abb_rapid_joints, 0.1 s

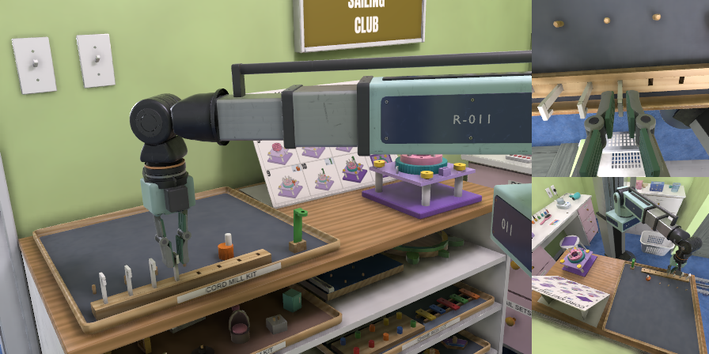R joints 14 89 80 80 0 -89 44, 653 -147 70, 0 0 -100, -85 -53 0, 13. Torso joints 614. Base. Camera 471 619 421, 3 -96 -28, -100 -2 -5
MoveAbsJ [13.6,89.4,80.2,80.3,-0.1,-89.3,44.1], vmax, fine, tool0;
g_MoveTo 13.0;
Set_torso [614.4];
Set_base [0.0,0.0,0.0];

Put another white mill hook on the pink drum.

MoveAbsJ [13.6,88.9,80.2,80.2,-0.1,-88.8,44.2], vmax, fine, tool0;
